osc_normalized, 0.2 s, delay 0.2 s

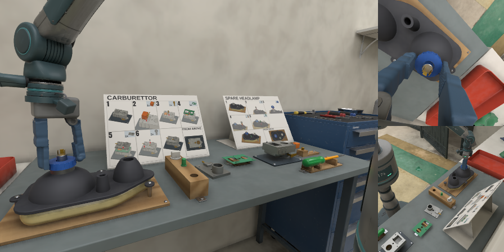R 475 566 121, -3 6 -100, -48 87 7, 53. Base. Camera -5 393 285, 93 -31 -18, -31 -95 2

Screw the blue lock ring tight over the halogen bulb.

[0.020, 0.002, 0.005, -0.005, -0.005, -0.181, 0.06, 0.000, 0.000, 0.000]
